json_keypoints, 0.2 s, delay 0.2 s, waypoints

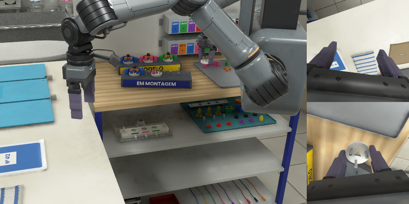R 235 -618 114, 0 0 -100, -79 61 0, 53. L 529 415 305, 0 0 -100, 0 100 0, 94. Base. Camera 190 1344 770, 14 -90 -42, -99 -17 2
{"right": {"points": [234.7, -617.4, 234.0, 263.5, -639.9, 114.0, 205.9, -595.4, 114.0]}, "left": {"points": [528.6, 414.3, 425.5, 528.6, 471.5, 305.6, 528.5, 357.5, 305.4]}, "base": [0.0, 0.0, 0.000]}

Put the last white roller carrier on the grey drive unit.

{"right": {"points": [279.4, -590.0, 238.1, 307.8, -608.9, 118.2, 251.0, -571.7, 118.0]}, "left": {"points": [528.8, 414.4, 425.6, 528.8, 471.4, 305.6, 528.7, 357.4, 305.6]}, "base": [0.1, 0.0, 0.000]}
